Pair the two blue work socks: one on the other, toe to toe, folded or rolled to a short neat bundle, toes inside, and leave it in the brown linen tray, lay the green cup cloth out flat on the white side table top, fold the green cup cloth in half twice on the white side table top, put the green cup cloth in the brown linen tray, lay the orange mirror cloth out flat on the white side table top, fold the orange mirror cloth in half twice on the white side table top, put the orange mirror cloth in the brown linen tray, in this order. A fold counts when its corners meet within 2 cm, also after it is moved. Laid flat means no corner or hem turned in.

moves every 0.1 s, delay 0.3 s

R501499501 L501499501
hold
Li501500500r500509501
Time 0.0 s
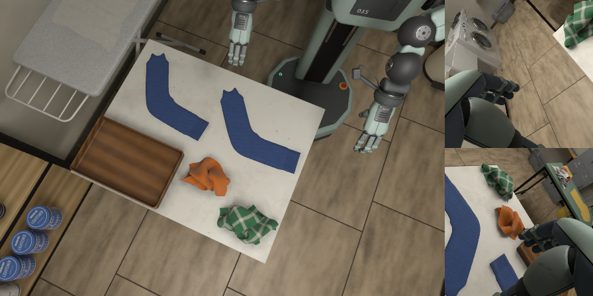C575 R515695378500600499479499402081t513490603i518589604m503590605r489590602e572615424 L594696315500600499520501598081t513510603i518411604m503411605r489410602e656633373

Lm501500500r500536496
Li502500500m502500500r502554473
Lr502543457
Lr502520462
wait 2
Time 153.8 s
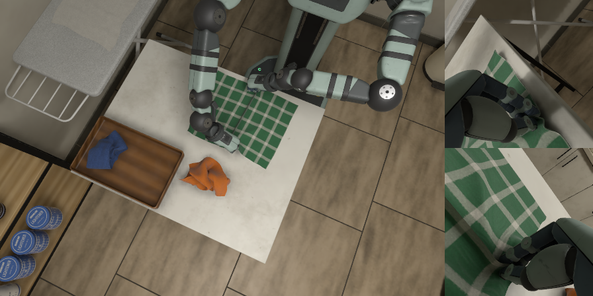C575 R507763324499600500591501458000t512532605i522539605m505542606r492534550e492678392 L532764379501600499591498458000t512467605i522460605m506458606r492466551e612695341

R500502502r500501498 L502503500r500499498
R500493501 L502493500r500499498
R499483501 L502481500e502492497
R499471501m498488493r500501499 L500470502501500501500r500499499
R498466504 L499465506501500502500r500499499
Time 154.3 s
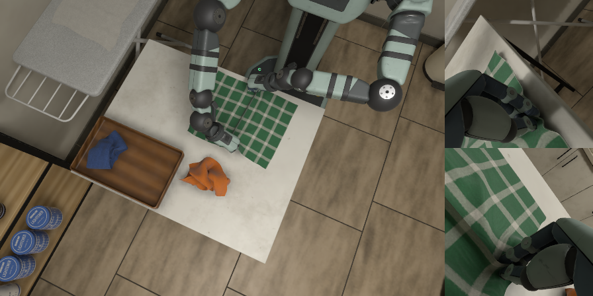C575 R507762324499600500591501458000t512532605i522539605m506542606r492535548e492677393 L532763378502600499591498458000t512467605i522461604m504458606r492465548e612694341

R494464507500500501500 L495463509501500502500
R488463510501500502500r500501500 L489463512501500503500
R481462515501500503500 L482463516502500504500e485485502
R476461519502499504500 L478462520502500504500e479486505
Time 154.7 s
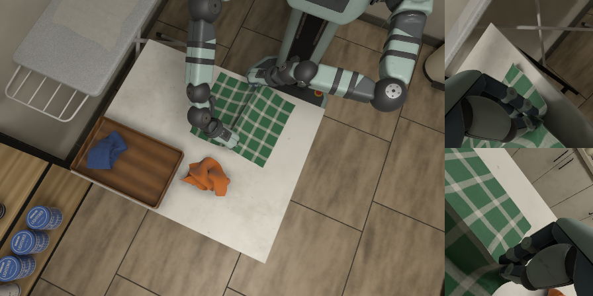C575 R506750325499600500591501458000t513532605i522539605m506542606r492535547e489666395 L531750380500600500591500458000t512467605i522461604m504458606r492464547e612687339

R473460522502499505500 L475461522502500504500e477484506
R474460522502500505500 L475462523502500505500e476483508
R474460522502500505500 L475462524502500505500e475484510
R475461521503500505500 L476463523502500505500
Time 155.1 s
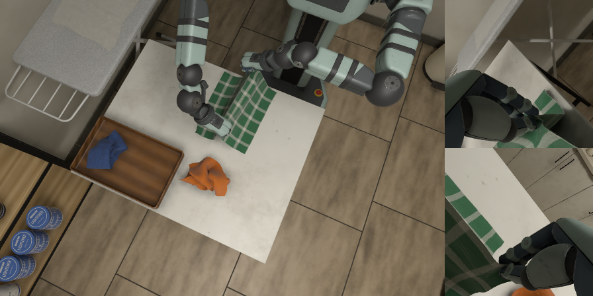C575 R496734332493600503591507459000t513532605i522539605m506542606r492536547e485652402 L521734387494600503591507459000t512467605i522461604m504458606r492464547e604680341

R479466519503500506500 L480467520503500506500
R487472515503500507500 L487472516504500507500
R506488507504499510500 L506489507505500510500
R525503497506499513500e524491484 L525504499506499513500
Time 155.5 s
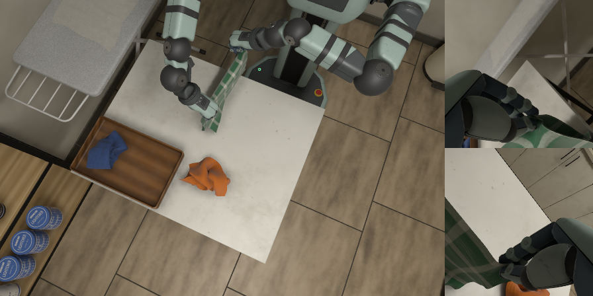C575 R486719341486599506590515459000t513532605i522540605m506542606r492536547e484639411 L511719396487599506590515459000t512467605i522461604m504458606r492464547e595673345

R538515489506499513500 L539516491506499512500
R543520485505500510500 L543520487505500510500e558541488
R541522485503500508500 L541522486503500508500e559537494
R538522485502500506500 L538523486502500506500e559531499
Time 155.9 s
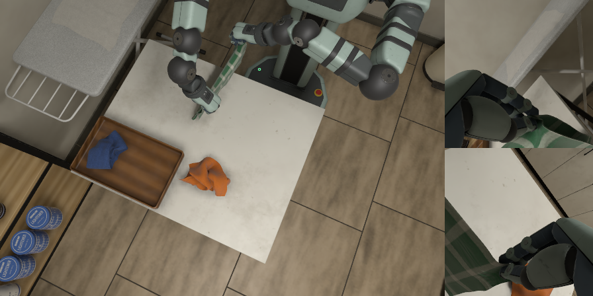C575 R492718341471595513587531461000t513532605i522540605m506542606r492536547e493634407 L517718397472595513587531461000t511467605i522461604m504458606r492464547e608682340

R536523486502500504500 L536525486502500504500e556525504
R535525486501500503500 L534526487502500503500e552521508
R532527486501500503500 L532528487501500502500e547518511
R530528487 L530528488501500502500
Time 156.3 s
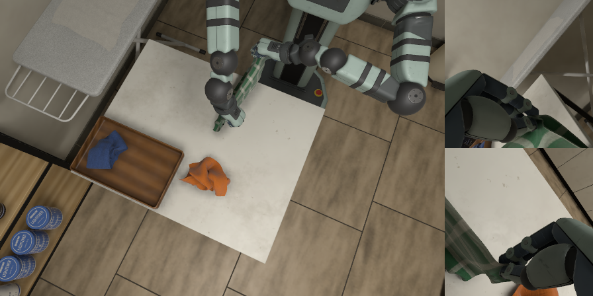C575 R508728335463591517583541462000t513532605i522540605m507542606r492536547e504638396 L533728390463591516583540462000t511467605i522461604m504458606r492464547e632695339

R528529488500499501500 L528529489
R527530489 L527530489
R527529489500500501500 L527530489500500501500
R526528489 L527530489
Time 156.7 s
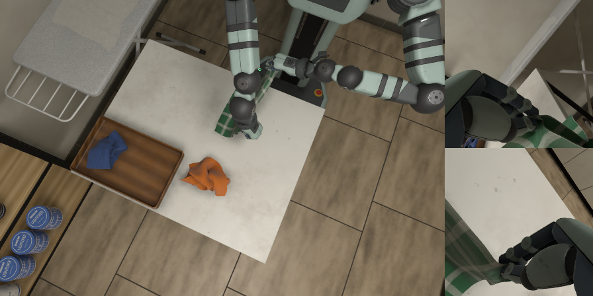C575 R521740329460590518582544463000t513532605i522540605m507542606r492536547e512648388 L546740384460590518582544463000t511467605i522461604m504458606r492464547e650701344

R525527490500500501500 L526529490
R523526491 L524527491501500500500
R518521493 L518522493
R514517495 L514519495500500500500
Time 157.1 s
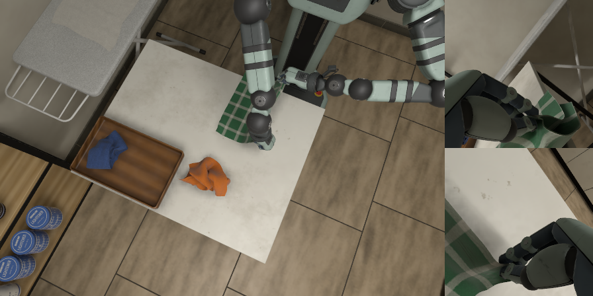C575 R532752324459589519581545463000t513532605i522540605m507542606r492536547e522660382 L557752379459590518582545463000t511467605i522461604m504458606r492464547e662702349

R510515496 L511516496e507505507
R509513498 L510514497
R505507499500500501500 L506508499
L502504500
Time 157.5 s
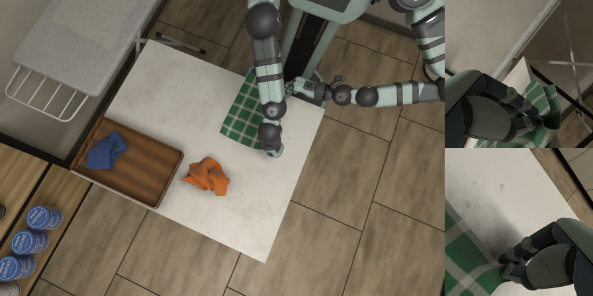C575 R539760321459589519581545463000t513532605i522540605m507542606r492536547e528670380 L564760376459589518581545463000t511467605i522461604m504458606r492464547e668703353

hold
hold
hold
hold
